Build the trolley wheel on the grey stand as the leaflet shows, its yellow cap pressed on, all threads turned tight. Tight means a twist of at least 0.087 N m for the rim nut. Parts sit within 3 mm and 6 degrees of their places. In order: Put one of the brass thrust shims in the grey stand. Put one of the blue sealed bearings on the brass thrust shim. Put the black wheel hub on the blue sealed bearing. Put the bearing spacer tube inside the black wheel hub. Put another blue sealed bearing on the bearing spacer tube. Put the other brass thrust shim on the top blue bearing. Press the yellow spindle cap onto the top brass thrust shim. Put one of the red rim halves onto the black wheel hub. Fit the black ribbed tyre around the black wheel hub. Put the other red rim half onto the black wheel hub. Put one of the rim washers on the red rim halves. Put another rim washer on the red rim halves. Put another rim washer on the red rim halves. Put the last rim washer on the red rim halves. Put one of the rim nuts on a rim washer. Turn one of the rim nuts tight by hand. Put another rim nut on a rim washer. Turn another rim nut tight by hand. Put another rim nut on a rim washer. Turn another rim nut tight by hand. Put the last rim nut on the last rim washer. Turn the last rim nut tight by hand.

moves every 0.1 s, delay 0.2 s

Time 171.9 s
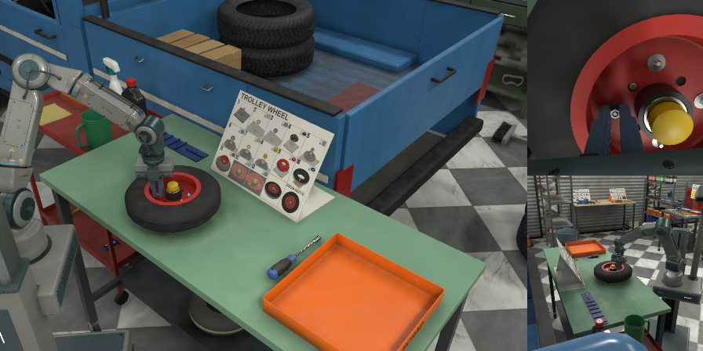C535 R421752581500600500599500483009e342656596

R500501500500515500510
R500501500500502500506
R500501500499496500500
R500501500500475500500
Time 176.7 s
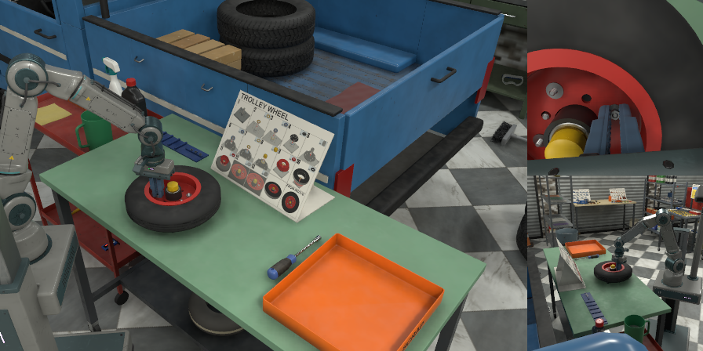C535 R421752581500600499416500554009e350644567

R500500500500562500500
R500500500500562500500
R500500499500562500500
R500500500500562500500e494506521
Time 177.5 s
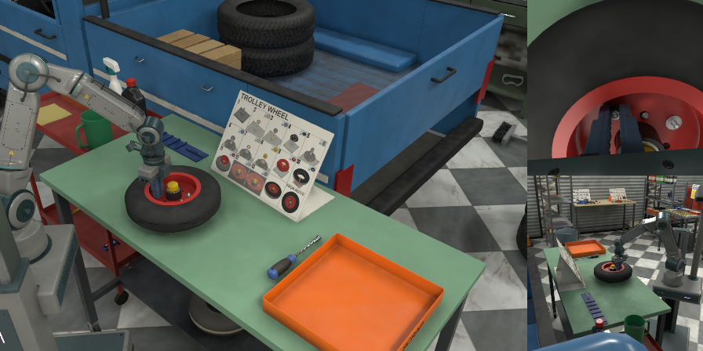C535 R421752581499600500560501580009e346648581

R500500499499562500500e493516530
R500500499499562500500
R500500500499562500500
R500500500500558500500
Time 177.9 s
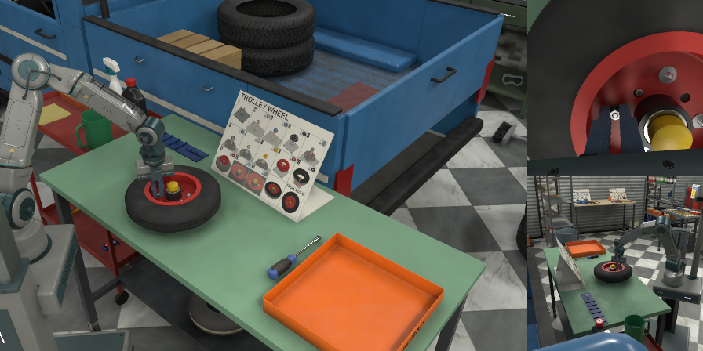C535 R421752581499600500600501495009e343654592

R500500500500538500500
R500500500500515499510
R500500500500502500506
hold
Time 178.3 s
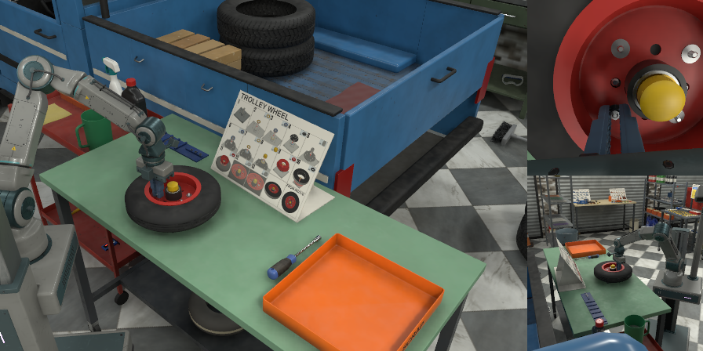C535 R421752581499600500583501444009e342659600

hold
R500500499500496500500
R500499499500476500500
R500499499500454500500e502485480
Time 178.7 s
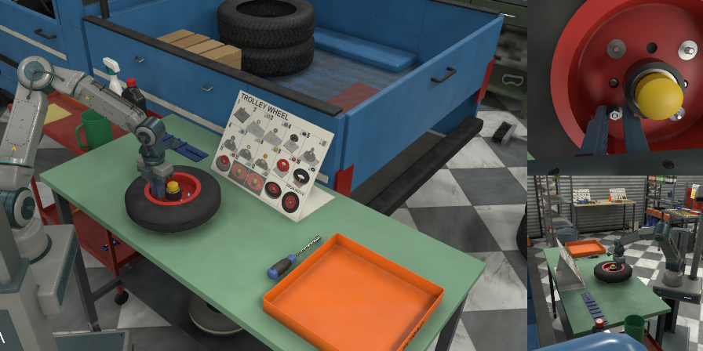C535 R421752581499600500583501445015e342659600

R500499500500441499500
R500500501500438500500
R500500500500438500500
R500499500500438500500
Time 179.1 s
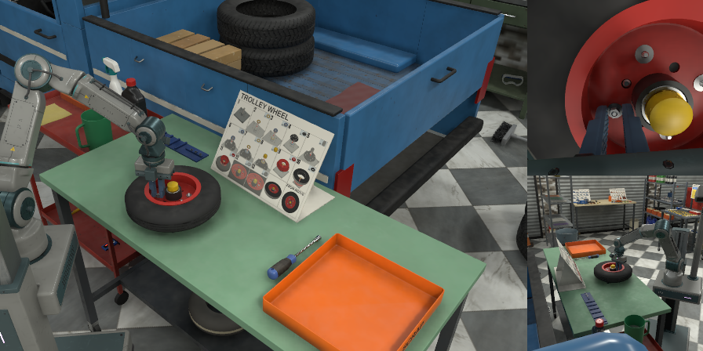C535 R421752581500600500600500504015e344652590

R500499500500438500500
R500499500500438500500
R500500500500438500500
R500500500500438500500
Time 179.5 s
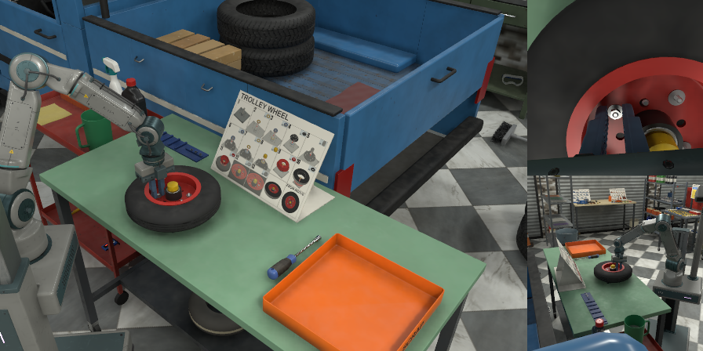C535 R421752581499600499561501579015e346647579

R500500500500438500500
R500500500500438500500
R500500500500438500500
R500500500500438500500
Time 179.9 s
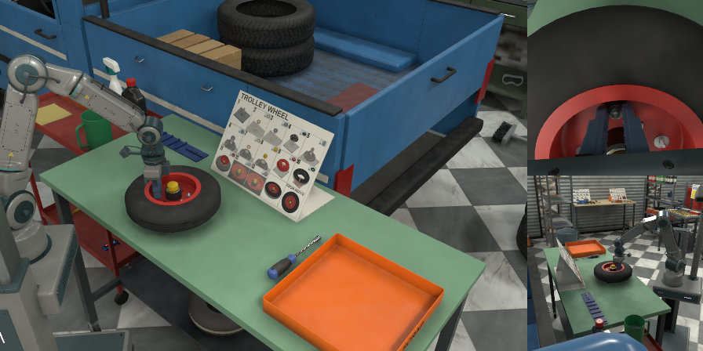C535 R421752581500600499478501598015e349644571

R500500500500438500500
R500500500500438500500
R499499500500439500500
R500500500500439500500
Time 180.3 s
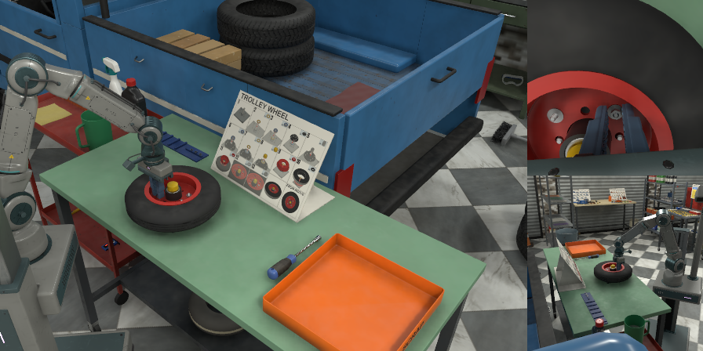C535 R421752581500600499411500546015e351643565

R500500500500438500500
R500500500500438500500
R500500500500438500500
R499500500500438500500
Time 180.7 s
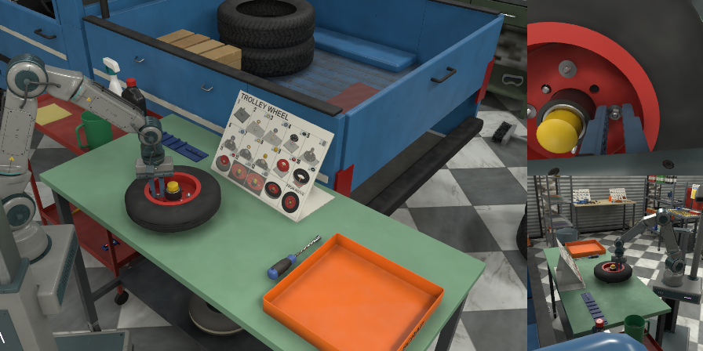C535 R421752581500600499412500452015e352642561

R500500500500438500500
R500500500500442500500
R500500500500462500500
hold
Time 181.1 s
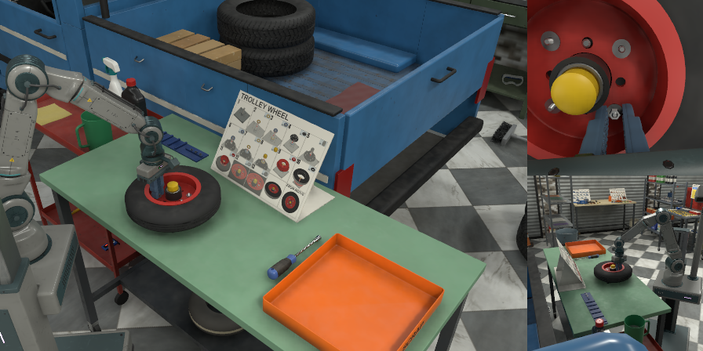C535 R421752581500600499470499405015e353642558

hold
R500500500500500500500
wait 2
R500500500500500500485
hold
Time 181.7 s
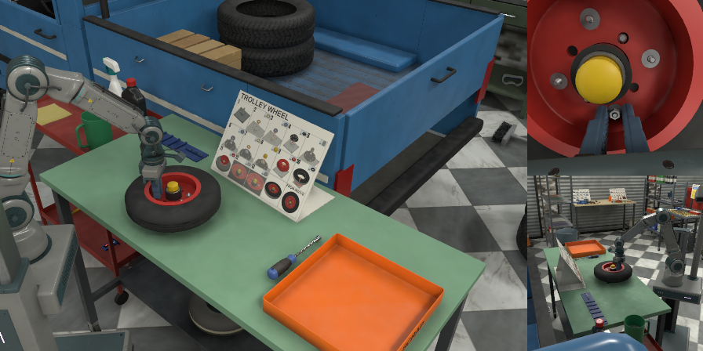C535 R421752581500600499493499400015e353642558

hold
hold
R500500500500504500500
R500500500500524500500
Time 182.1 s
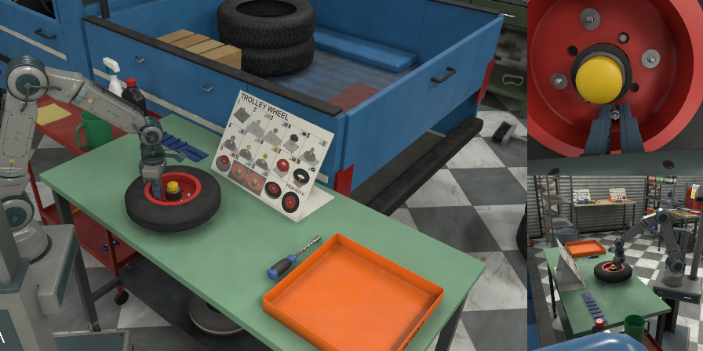C535 R421752581500600499493499400009e353642558

R500500500500547500500
R500500500500560500500e496501511
R500500500500562500500
R500500500500562500500
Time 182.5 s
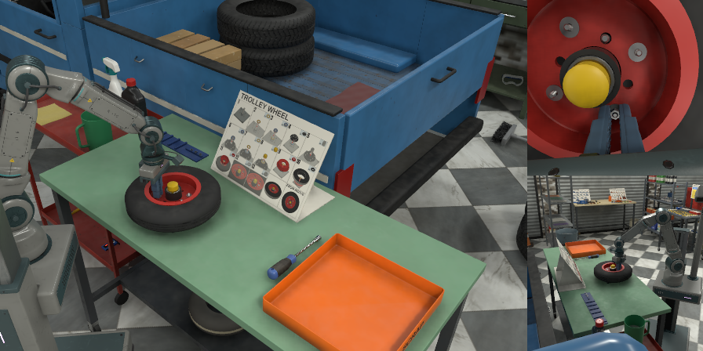C535 R421752581500600500452499413009e353642560

R500500500500562500500
R500500500500562500500
R500500500500562500500
R500500500500562500500
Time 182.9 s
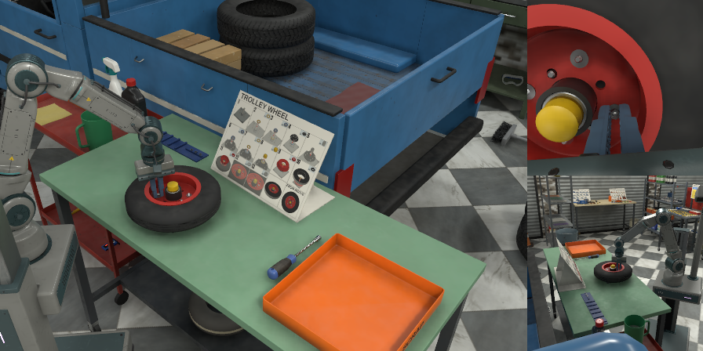C535 R421752581500600500402500481009e351643564

R500500500500562500500
R500500500500562500500
R500500500500562500500
R500500500500562500500
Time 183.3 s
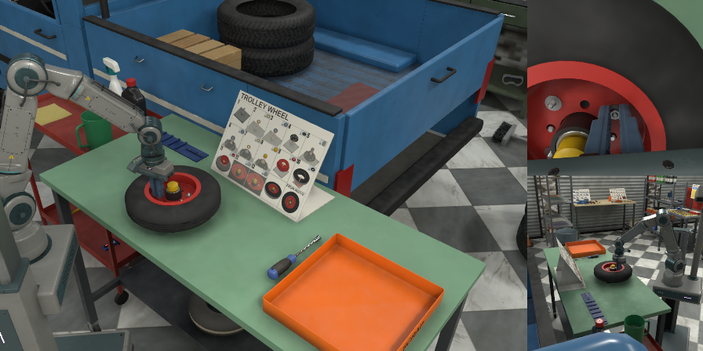C535 R421752581500600499422500563009e350644568

R500500500500562500500e495505518
R500500500500562500500
R500500500500562500500
R500500500500562500500
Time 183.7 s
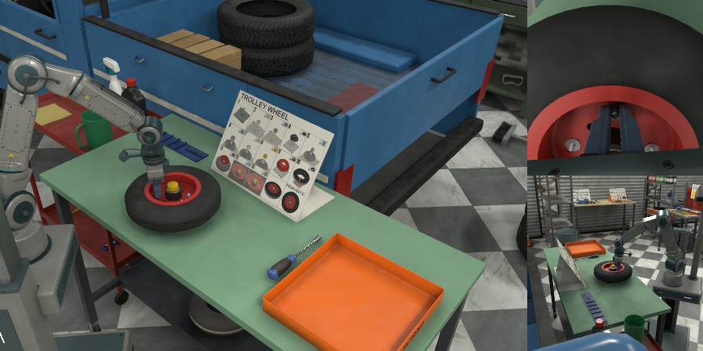C535 R421752581500600499498501600009e348645574

R500500499500561500500
R500500499500561500500e494512526
R500500499500562500500
R500500500499562500500
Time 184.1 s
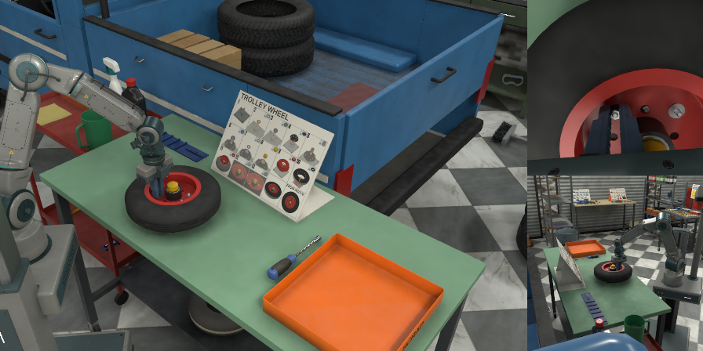C535 R421752581499600500582501557009e345649583

R500500500499562500500
R500500500500562500500
R500500500500558500500
R500500500500538500500
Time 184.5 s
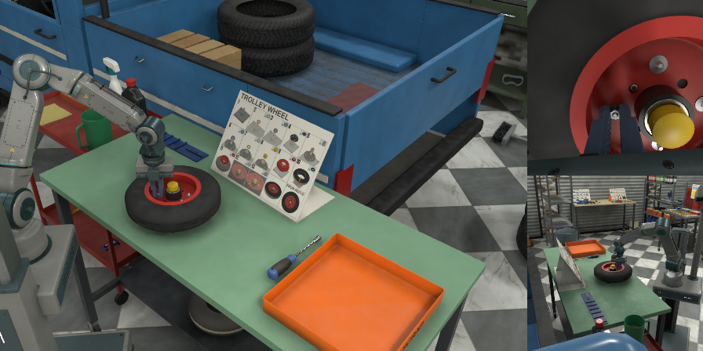C535 R421752581499600500599501485009e343656595

R500500500499515500510
R500500499500502500506
hold
hold
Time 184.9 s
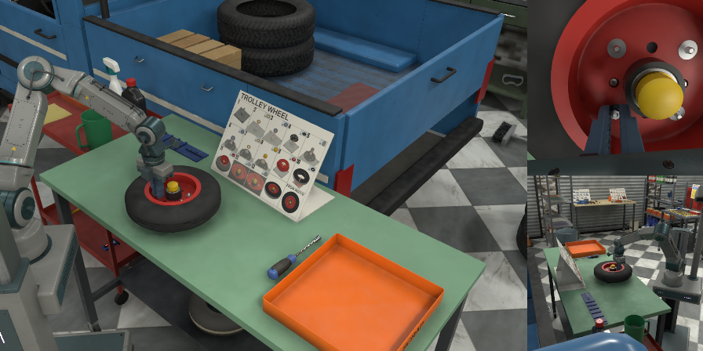C535 R421752581499600500582501443015e342659600

R500500500500496500500
R500500500500476500500
R500499500500453500500
R500499500500441499500e503481473
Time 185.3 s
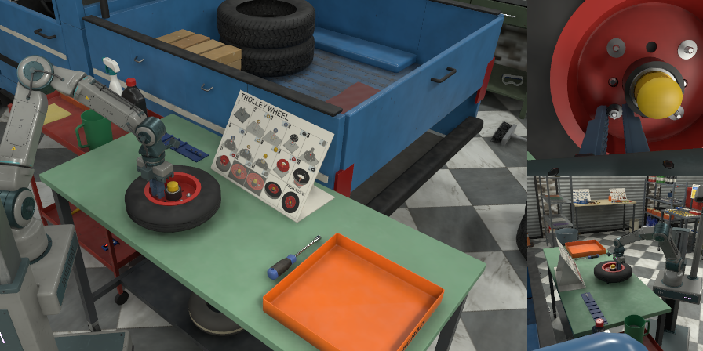C535 R421752581499600500589501454015e342658598

R500499500500438499500
R500500500500438500500
R500499500500438500500
R500499500500438500500
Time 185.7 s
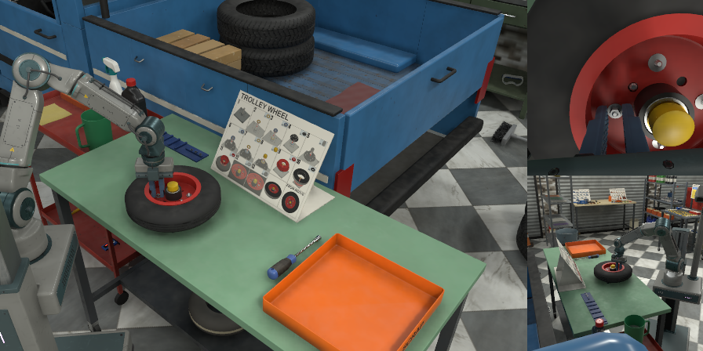C535 R421752581500600500596500526015e344650586

R500500501500438500500
R500500500500438500500
R500500500500438500500
R499500500500439500500
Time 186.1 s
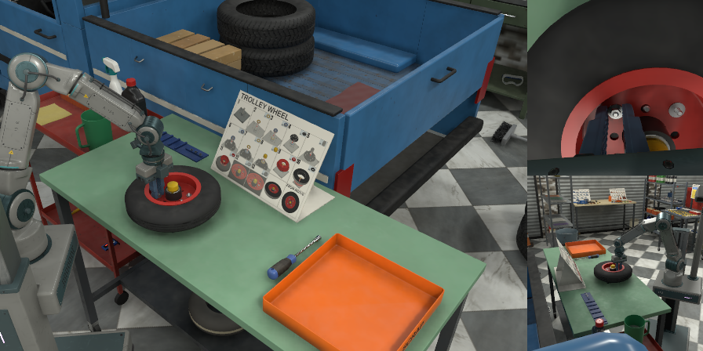C535 R421752581500600499542501591015e347646576

R500500500500439500500
R500500500500438500500
R500499500500438500500
R500500500500438500500
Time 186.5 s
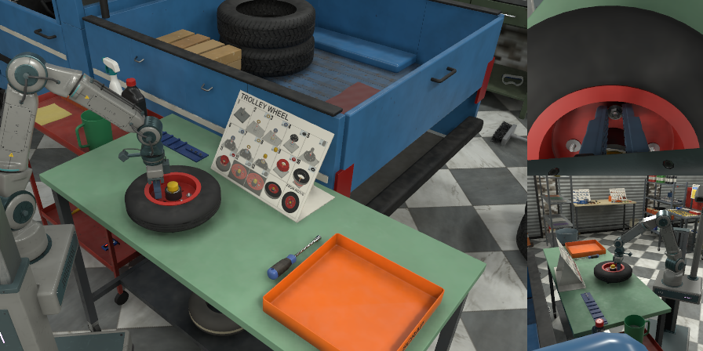C535 R421752581500600499458500591015e349644569

R500500500500438500500
R500500500500438500500
R500500500500438500500
R500500500500438500500
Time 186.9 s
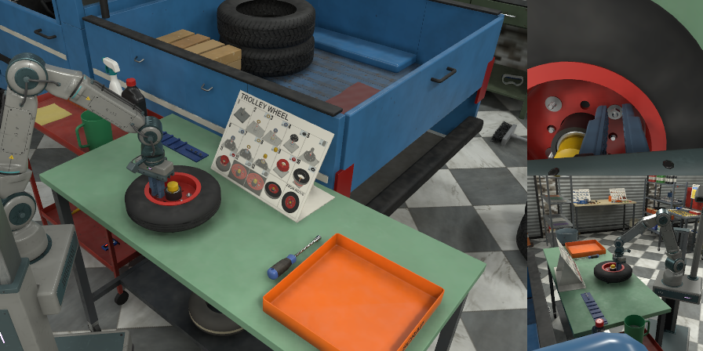C535 R421752581500600500403500526015e351643564

R500500500500438500500
R500500500500438500500
R500500500500438500500
R500500500500438500500
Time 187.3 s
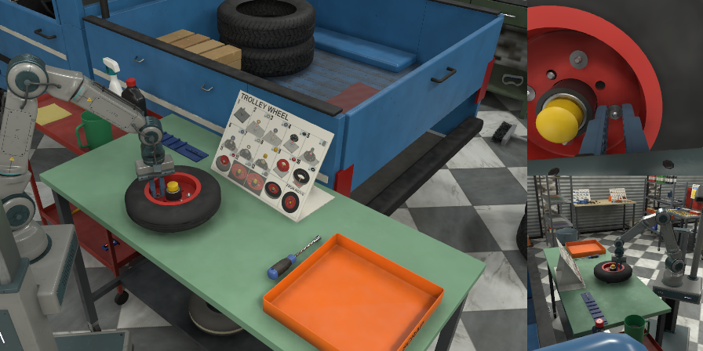C535 R421752581499600499418499442015e353642560

R499500500500442500500
R499500500500463500500
R500500500500485500500
hold
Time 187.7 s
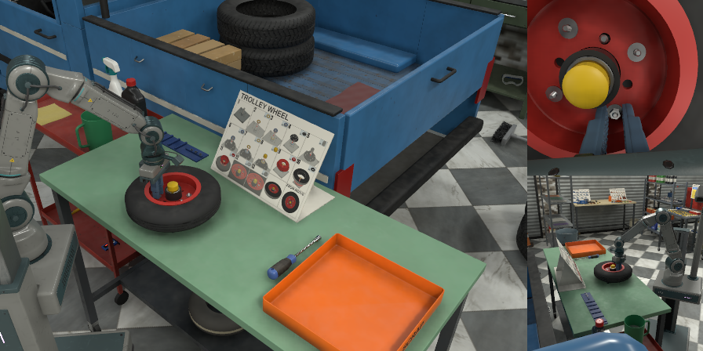C535 R421752581499600499487499401015e354642558

hold
R500500500500500500485
hold
hold
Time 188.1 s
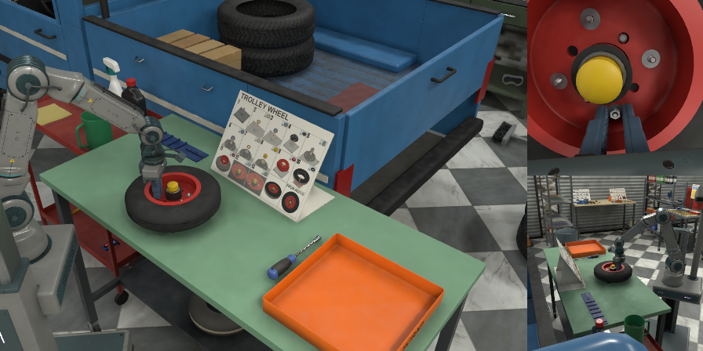C535 R421752581500600499492499400011e354642558

hold
R500500500500504500500
R500500500501525500500
R500500499501547500500
